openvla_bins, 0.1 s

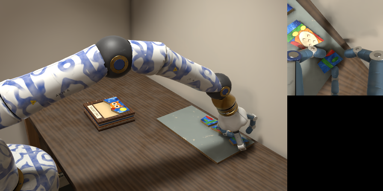R 323 141 976, 46 67 59, 73 9 -67, 45, tips 0 -31 133, 26 15 134, -26 15 133. Base. Camera 596, 1 -89 -46

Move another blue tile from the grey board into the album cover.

128 128 128 128 128 128 72 128 129 127 127 127 127 129 128 127 128 128 128
